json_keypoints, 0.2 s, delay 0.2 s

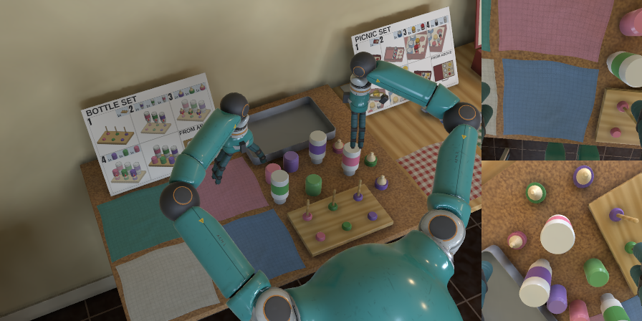R 552 -306 212, -1 0 -100, -86 50 1, 126, tips 0 -75 146, 12 74 147, -12 74 147. L 552 87 231, 0 0 -100, 0 -100 0, 126, tips 0 75 145, 12 -74 147, -12 -74 147. Base. Camera -443 486 1405, 63 -26 -73, -43 -90 -6
{"right": {"points": [553.2, -305.8, 332.3, 615.3, -342.4, 211.7, 489.0, -268.9, 213.0], "thumb": [0.0, -74.9, 145.6], "index": [11.5, 73.6, 146.7], "middle": [-11.5, 73.6, 146.7]}, "left": {"points": [551.5, 87.5, 351.4, 551.5, 14.4, 231.4, 551.5, 160.5, 231.4], "thumb": [0.0, 75.1, 145.4], "index": [11.5, -74.0, 146.6], "middle": [-11.5, -74.0, 146.6]}, "base": [0.0, 0.0, 0.000]}

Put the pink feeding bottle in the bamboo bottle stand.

{"right": {"points": [554.0, -304.5, 329.2, 616.8, -341.7, 209.2, 489.9, -269.4, 209.2], "thumb": [0.0, -72.9, 145.6], "index": [11.5, 71.6, 146.7], "middle": [-11.5, 71.6, 146.7]}, "left": {"points": [549.8, 91.3, 350.5, 551.5, 17.6, 230.9, 546.4, 163.6, 230.1]}, "base": [-0.1, 0.0, 0.000]}
